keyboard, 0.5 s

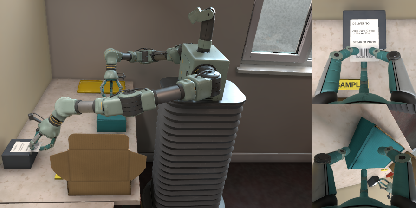R -209 742 1514, 7 88 -46, 13 -47 -87, 76, tips 0 -46 147, 40 23 147, -40 23 146. L -463 762 1009, -57 82 -5, -49 -29 82, 28, tips 0 22 146, 19 -11 146, -19 -11 146. Base. Camera 1627, 4 46 89, 100 -8 0

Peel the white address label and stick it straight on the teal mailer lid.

L> a1 x28 thumb 0 -11 -5 index -13 8 -7 middle 13 8 -7
